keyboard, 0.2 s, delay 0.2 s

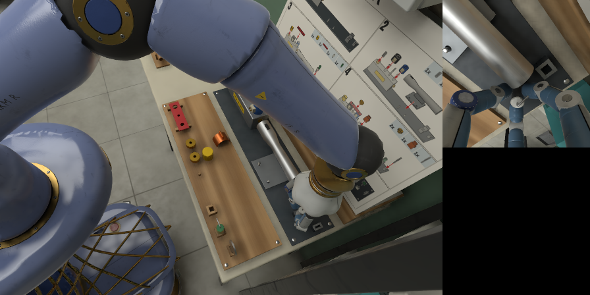R 184 562 167, 0 100 -2, 64 -2 -77, 16, tips 0 -14 147, 14 8 146, -15 9 146. Base. Camera 593, 2 87 50, 100 -2 0

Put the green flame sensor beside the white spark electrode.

> z8 index -1 0 0 middle 3 -1 0
